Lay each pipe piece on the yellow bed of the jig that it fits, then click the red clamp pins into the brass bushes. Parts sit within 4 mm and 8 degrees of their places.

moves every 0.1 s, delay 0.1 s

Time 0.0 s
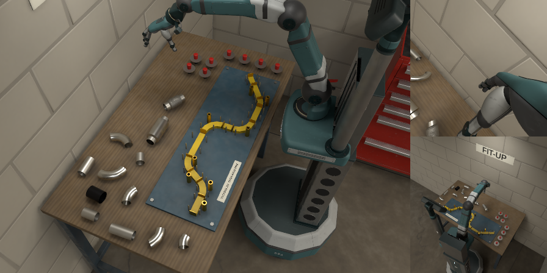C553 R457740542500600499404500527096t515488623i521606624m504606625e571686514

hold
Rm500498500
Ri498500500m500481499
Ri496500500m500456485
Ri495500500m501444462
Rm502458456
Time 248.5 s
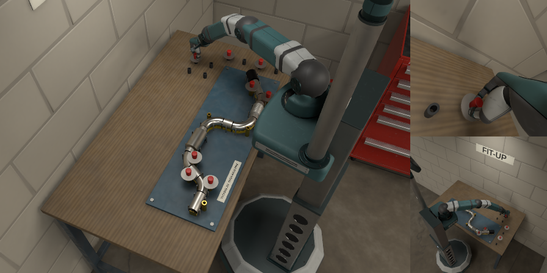C553 R489816617500600500453500588007t515531624i515562625m507544570e540711530

R500468499m500500497
R501458497
R501456493t502515496m500500497
R502459485500499500500
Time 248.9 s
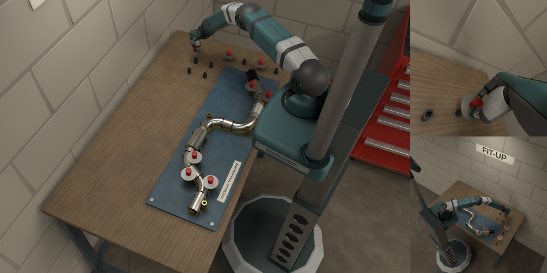C553 R489801615499600501453499588007t515531624i515562625m507544567e539694531

R504466475m500500497
R507478462499498499500
R508490451499497499500m500501498
R509497441499496499500
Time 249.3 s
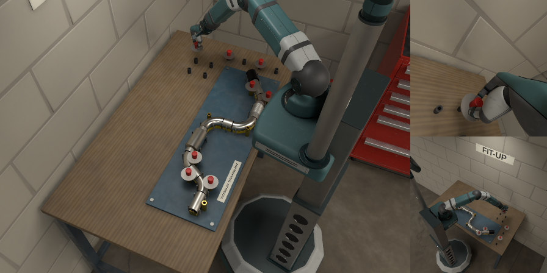C553 R492791601499600501450499587007t515531624i515562625m507545564e539674526

R509500436499496500500
R510500433500495500500
R510501432500494500500
R511500432499494499500
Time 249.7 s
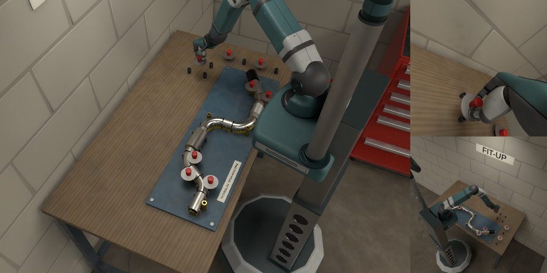C553 R496790574499600501444498583007t515531624i515562625m507545563e538660518

R510501432499494499500
R509501432499493500500
R509501432499492500500
R509500433499492500500
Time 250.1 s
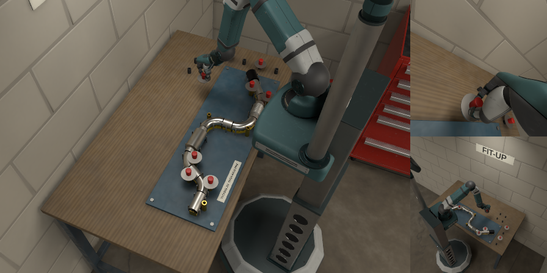C553 R501790546499600501436499577007t515531624i515562625m507545563e535653510

R509500436499491500500
R508501443499491500500
R506501452499492500500
R504501463499494500500
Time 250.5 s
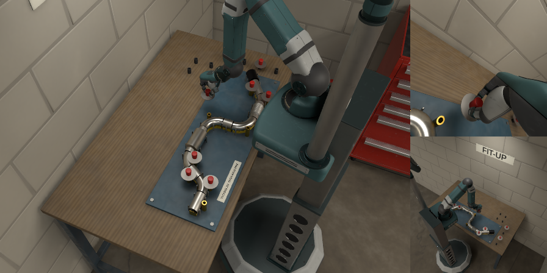C553 R504791523500600501428499569007t515531624i515562625m507545563e530650503

R502500474499496500500
R501500485499497500500
R500500493
hold
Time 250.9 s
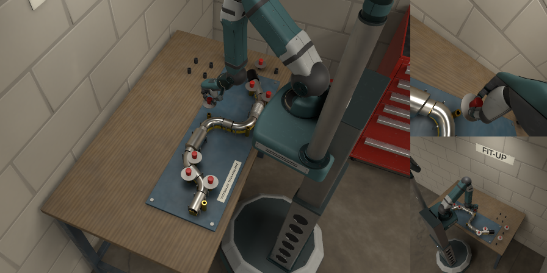C553 R505791516500600500425500566007t515531624i515562625m507545563e528650501

hold
hold
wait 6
R500502500
R500506500500500500500
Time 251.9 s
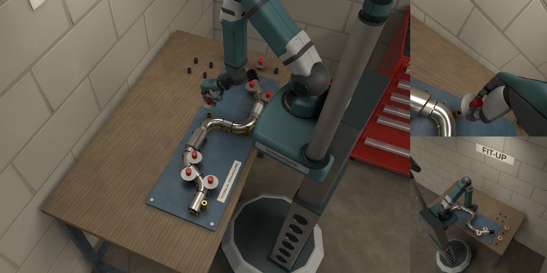C553 R505791516500600500425500566007t515531624i515562625m507545563e528650501

R500512501
R500517501
R501521501
R500521500
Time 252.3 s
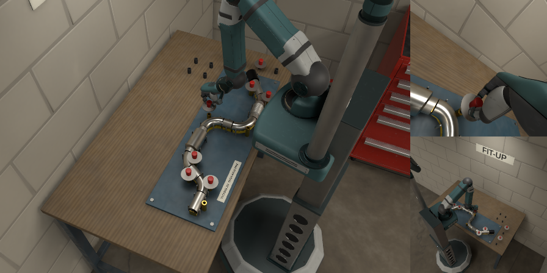C553 R505796516500600500425500566007t515531624i515562625m507545563e526655503

R500518500
R500514500
R501509500
R501505500
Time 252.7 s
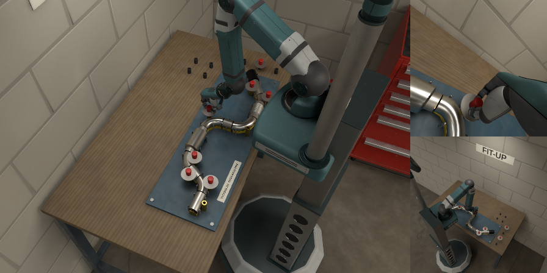C553 R505804516500600500425500566007t515531624i515562625m507545563e522663506

hold
hold
R500503500
R500505500
R500509500
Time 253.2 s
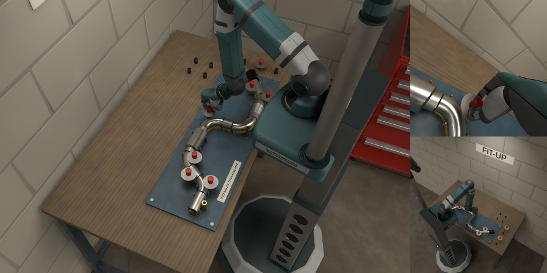C553 R505804516500600500425500566007t515531624i515562625m507545563e522664506

R501513500
R501513500
R501515500
R501516501
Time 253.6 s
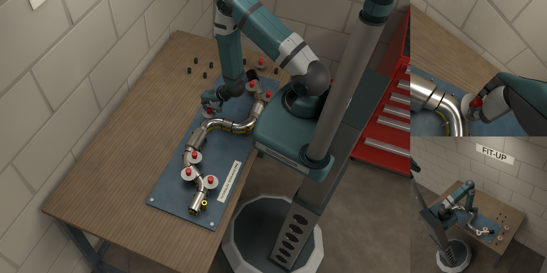C553 R505807516499600500425499566007t515531624i515562625m507545563e520668508

R500512501
hold
hold
R501508500
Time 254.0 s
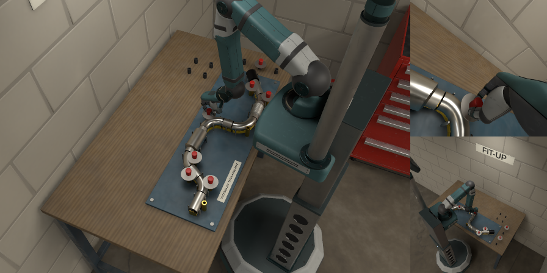C553 R505808516499600500425499566008t515531624i515561625m507545563e520668508

R501504500
R501501500
R501498500
R501497500
